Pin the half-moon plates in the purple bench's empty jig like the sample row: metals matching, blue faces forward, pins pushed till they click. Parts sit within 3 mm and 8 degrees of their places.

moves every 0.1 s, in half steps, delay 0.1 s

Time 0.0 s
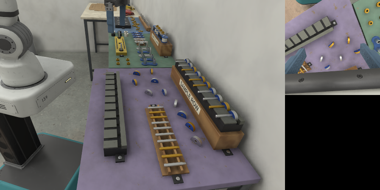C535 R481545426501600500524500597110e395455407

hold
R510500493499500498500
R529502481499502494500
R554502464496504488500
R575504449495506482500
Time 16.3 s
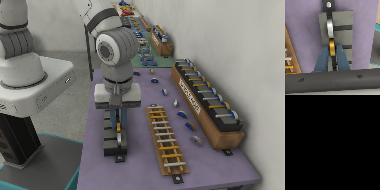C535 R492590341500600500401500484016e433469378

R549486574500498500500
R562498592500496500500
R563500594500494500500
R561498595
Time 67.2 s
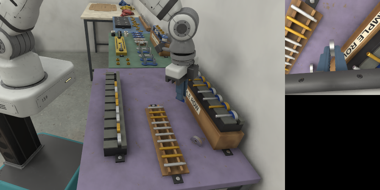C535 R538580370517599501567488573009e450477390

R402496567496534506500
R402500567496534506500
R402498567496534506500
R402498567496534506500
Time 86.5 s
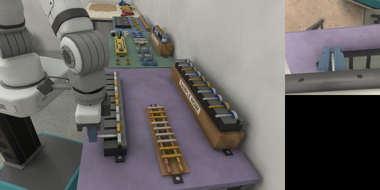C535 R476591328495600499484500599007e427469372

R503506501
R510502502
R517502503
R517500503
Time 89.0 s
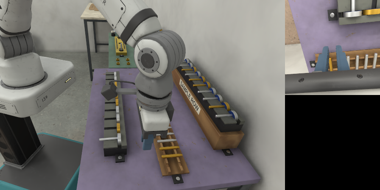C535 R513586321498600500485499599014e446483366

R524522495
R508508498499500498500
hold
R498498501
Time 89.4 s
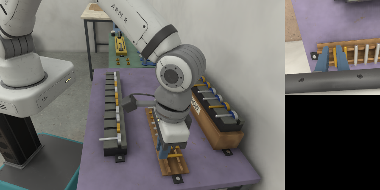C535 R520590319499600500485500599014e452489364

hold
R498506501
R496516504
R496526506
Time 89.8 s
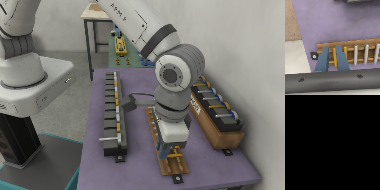C535 R520590319500600500485500599014e451489364

R497530504
R499524503
R503516501
hold
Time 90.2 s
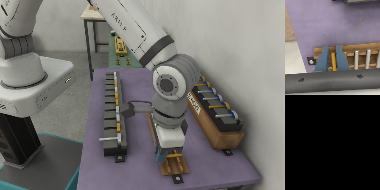C535 R520596320500600500485500599014e453490364

R503502501
hold
R500500500500500500486
hold
hold
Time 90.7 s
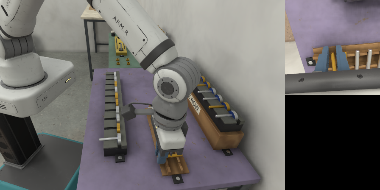C535 R520597320500600500485500599014e453491364

hold
hold
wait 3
R498476501
R490456503
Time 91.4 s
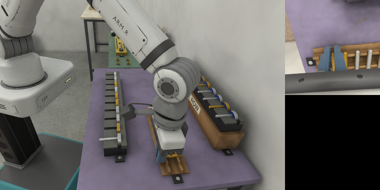C535 R520597320500600500485500599007e453491364

R462446514
R429458529500498500500
R407474538
R397488541
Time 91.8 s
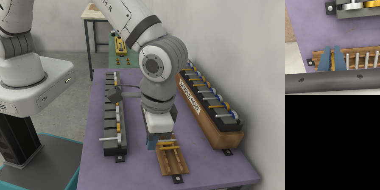C535 R511587324500600500484500599007e446483367

R396498542
R394500542
R396500542
R402500541
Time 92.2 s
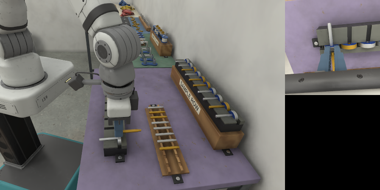C535 R490587332500600500484500599007e433471374

R421502533
R444506522
R471506510
hold
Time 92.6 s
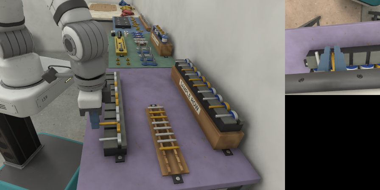C535 R475588337500600500484500599007e423465379

hold
hold
hold
R500514500499500507500
R499526498497500513500
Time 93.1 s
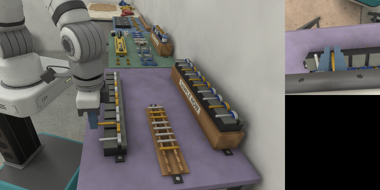C535 R475588338500600500484500599007e423465379

R502528499499498512500
R502516499
R505506502
R510502502
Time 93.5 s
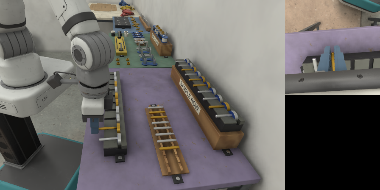C535 R475593337493600499483500599007e427467377

R514500502
R517500503
R520502504
R521502503499500498500
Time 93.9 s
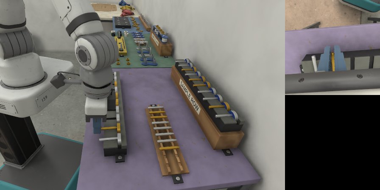C535 R477593338492600499483499599007e429468376

hold
hold
hold
R504500500
R502500499499500498510
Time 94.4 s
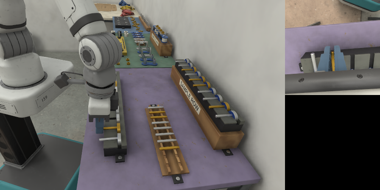C535 R478593338492600499483500599007e430468376

R499500498499500498507
hold
hold
R500496500
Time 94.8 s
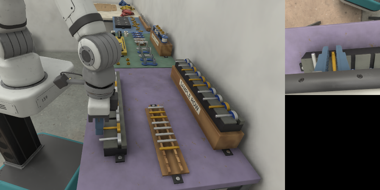C535 R478593338493600499484500599014e429468376

R504476500
R515458499
R552458492501500497500
R589474486502500495500
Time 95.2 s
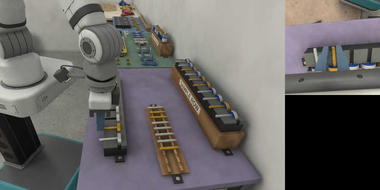C535 R480587338493600499483500599014e428467378

R614490481502500495500
R619498483501500493500
R617504483501500493500
R611510484501500493500
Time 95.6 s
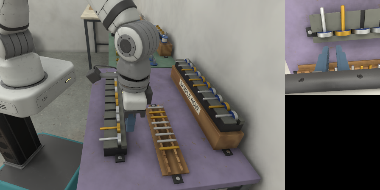C535 R502585335497600500484500599014e437473375

R583520487
R552528492
R522522495
hold
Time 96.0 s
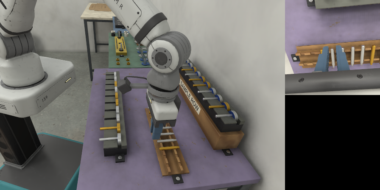C535 R517589333499600500483500599014e448482372

hold
hold
hold
R500512500499502498500
R500524500
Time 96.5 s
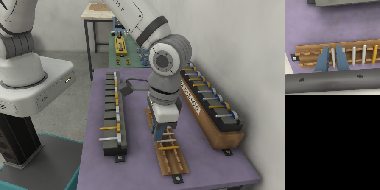C535 R518590332500600500484500599014e449483371

R501532502500502500500
R501530502
R503520501
R502510499
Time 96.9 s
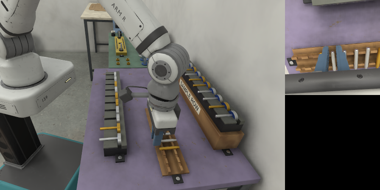C535 R518595333500600500485500599014e451485370

hold
R500500500
R500500500500500500486
hold
hold
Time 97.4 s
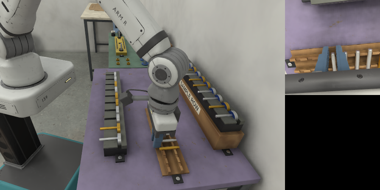C535 R518597332500600500485500599014e452486370

hold
hold
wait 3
R498478501
R491456505
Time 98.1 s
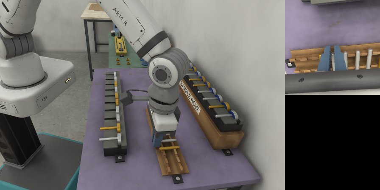C535 R518597332500600500485500599007e452486370

R464446514
R433454523
R408472531
R397488536
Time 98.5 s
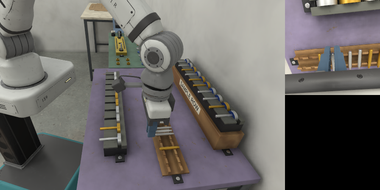C535 R512588335500600500485500599007e444478373

R394498538
R395500537
R396500534500498500500
R403500533
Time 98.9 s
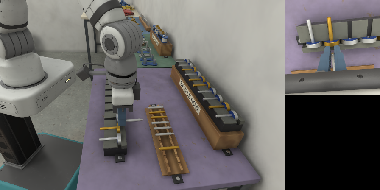C535 R491587342500600500485500599007e431468379

R421502529
R445506519501500502500
R471506510
hold
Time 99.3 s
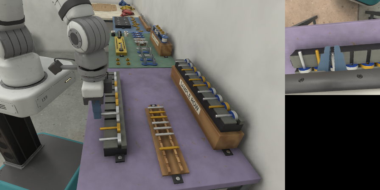C535 R474588347501600500484500599007e421462384

hold
hold
hold
R499514498499500507500
R499526498498500514500
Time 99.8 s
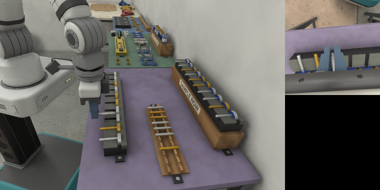C535 R473588348500600500484500599007e420462384

R501528497
R502516499498500505500
R504504500
R510502502
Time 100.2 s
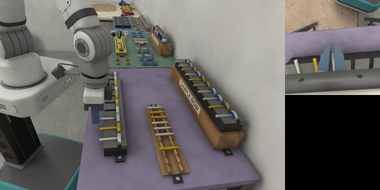C535 R473592347493600499484500599007e425465382

R515502504
R517500503
R519500502
R521500503
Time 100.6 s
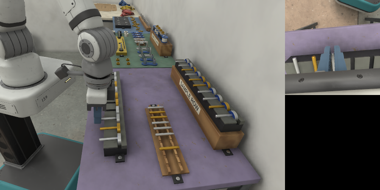C535 R475593348492600499484500599007e427466382

hold
hold
hold
R506500499
R502500499501500497510
